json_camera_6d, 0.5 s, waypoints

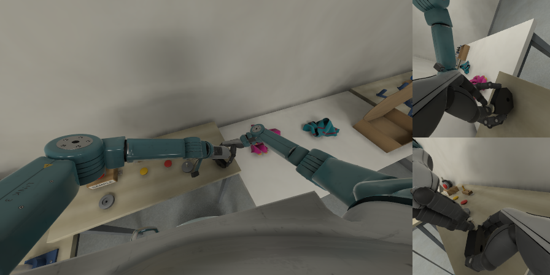R 77 115 684, -42 91 2, -79 -37 49, 51, tips 15 12 125, 21 79 126, 4 78 125. L 60 86 643, 2 23 97, -100 9 -1, 0, tips 15 -36 125, 16 -56 126, 6 -46 62. Base. Camera 651, 0 -59 -80
{"right": {"position": [0.077, 0.115, 0.684], "rotation": [-0.450, -0.193, -0.872, -0.788, -0.373, 0.489], "gripper": 0.051, "thumb": [0.015, 0.012, 0.125], "index": [0.021, 0.079, 0.126], "middle": [0.004, 0.078, 0.125]}, "left": {"position": [0.060, 0.086, 0.643], "rotation": [0.093, 0.969, -0.228, -0.996, 0.094, -0.006], "gripper": 0.000, "thumb": [0.015, -0.036, 0.125], "index": [0.016, -0.056, 0.126], "middle": [0.006, -0.046, 0.062]}, "base": [0.000, 0.000, 0.000]}

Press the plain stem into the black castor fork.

{"right": {"position": [0.077, 0.115, 0.684], "rotation": [-0.450, -0.193, -0.872, -0.788, -0.373, 0.490], "gripper": 0.036, "thumb": [0.016, 0.030, 0.122], "index": [0.020, 0.069, 0.124], "middle": [0.004, 0.071, 0.124]}, "left": {"position": [0.060, 0.090, 0.651], "rotation": [0.094, 0.915, -0.392, -0.995, 0.096, -0.014], "gripper": 0.000, "thumb": [0.017, -0.049, 0.121], "index": [0.018, -0.044, 0.121], "middle": [0.006, -0.046, 0.062]}, "base": [0.000, 0.000, 0.000]}
